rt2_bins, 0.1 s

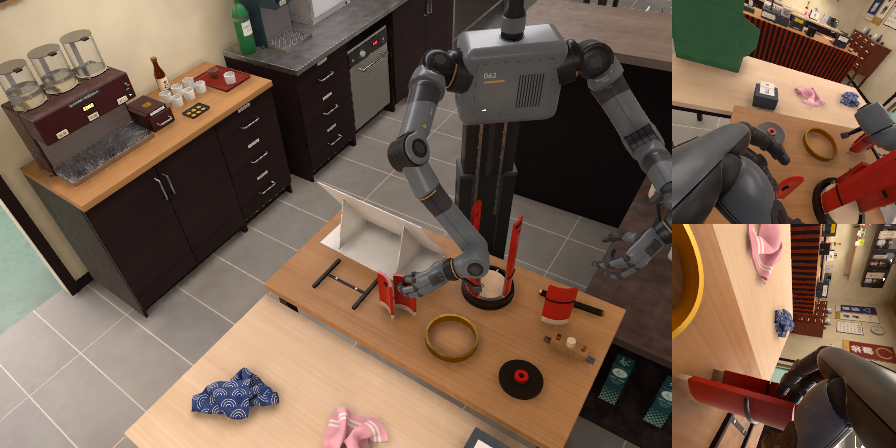R 485 -323 149, -61 -54 -58, 66 -75 0, 42, tips 17 18 123, 26 76 125, 6 76 125, -13 40 66. L 529 183 290, -53 -60 -60, -85 43 31, 39, tips 17 -6 124, 27 -87 125, 6 -36 100, -16 -88 121. Base. Camera 1499 -364 1361, -73 -11 -68, -4 99 -12

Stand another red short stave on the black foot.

0 128 128 128 128 128 128 144 128 128 128 128 128 128 128 128 128 128 128 128 128 128 128 128 128 128 151 128 128 128 128 128 128 128 128 128 128 128 128 128 128 128
